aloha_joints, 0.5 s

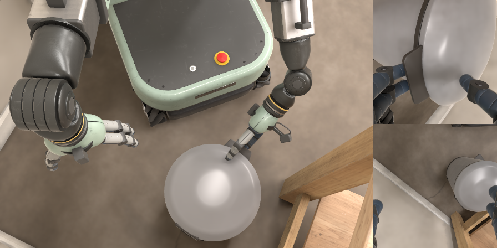R joints 23 103 53 0 -103 -113, 474 -350 685, 0 0 -100, 0 100 0, 126, tips 0 -75 146, 12 74 147, -12 74 147. L joints -7 54 64 64 -44 77, 512 -45 371, 31 -67 -67, 28 -61 74, 61, tips 0 39 146, 12 -39 146, -12 -39 146. Torso joints 311. Camera 678 -246 1359, -27 10 -96, 35 94 0
[-0.130, 0.938, 0.064, 1.116, -0.776, 1.352, 0.48, 0.000, 0.039, 0.146, 0.012, -0.039, 0.146, -0.012, -0.039, 0.146, 0.401, 1.802, 0.053, 0.000, -1.802, -1.973, 1.00, 0.000, -0.075, 0.146, 0.012, 0.074, 0.147, -0.012, 0.074, 0.147, 0.311]

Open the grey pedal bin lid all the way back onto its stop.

[-0.121, 0.976, 0.054, 1.077, -0.806, 1.406, 0.27, 0.000, 0.025, 0.146, 0.012, -0.024, 0.147, -0.012, -0.024, 0.147, 0.402, 1.801, 0.053, 0.000, -1.801, -1.973, 1.00, 0.000, -0.075, 0.146, 0.012, 0.074, 0.147, -0.012, 0.074, 0.147, 0.311]
